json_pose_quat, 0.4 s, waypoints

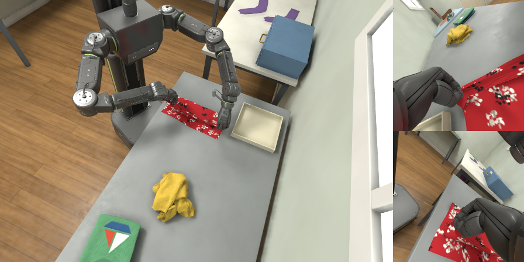R 391 -41 851, 0 1 -100, -19 98 1, 0, tips 13 42 101, 18 48 106, 4 48 105, -11 43 103, -23 43 92. L 674 57 852, 0 -1 -100, -57 82 -1, 0, tips 13 -41 100, 14 -52 105, 4 -47 104, -10 -44 102, -24 -45 92. Base. Camera 1001 -535 1797, -33 43 -84, 68 73 10
{"right": {"position": [0.391, -0.041, 0.851], "rotation": [0.000, -0.097, 0.995, 0.007], "gripper": 0.000, "thumb": [0.013, 0.042, 0.101], "index": [0.018, 0.048, 0.106], "middle": [0.004, 0.048, 0.105], "ring": [-0.011, 0.043, 0.103], "little": [-0.023, 0.043, 0.092]}, "left": {"position": [0.674, 0.057, 0.852], "rotation": [0.002, 0.298, -0.955, 0.004], "gripper": 0.000, "thumb": [0.013, -0.041, 0.100], "index": [0.014, -0.052, 0.105], "middle": [0.004, -0.047, 0.104], "ring": [-0.010, -0.044, 0.102], "little": [-0.024, -0.045, 0.092]}, "base": [0.000, 0.000, 0.000]}

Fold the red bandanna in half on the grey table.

{"right": {"position": [0.401, -0.063, 0.824], "rotation": [0.001, -0.097, 0.995, 0.003], "thumb": [0.017, 0.065, 0.085], "index": [0.016, 0.027, 0.096], "middle": [0.003, 0.038, 0.101], "ring": [-0.010, 0.042, 0.103], "little": [-0.023, 0.044, 0.092]}, "left": {"position": [0.685, 0.033, 0.825], "rotation": [0.000, 0.299, -0.954, 0.004], "thumb": [0.017, -0.063, 0.087], "index": [0.017, -0.031, 0.097], "middle": [0.004, -0.040, 0.101], "little": [-0.023, -0.046, 0.092]}}
